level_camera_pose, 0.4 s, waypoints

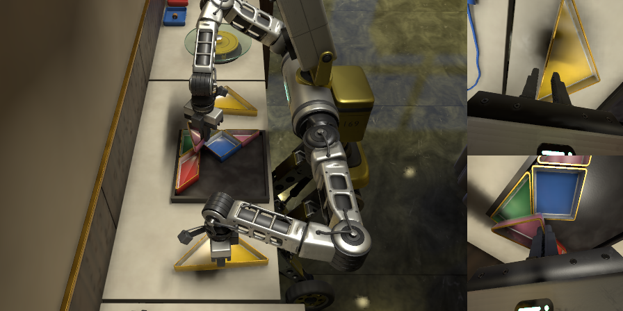R -89 990 991, 0 100 1, 87 0 -49, 2. L -33 1016 580, 0 100 0, -8 0 100, 24. Base. Camera 1085, 0 74 68, 100 0 0
R478747498500600501587500451002 L492754395500600500492500600024 B500500500

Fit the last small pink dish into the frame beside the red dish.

R483749483500600500573500432000
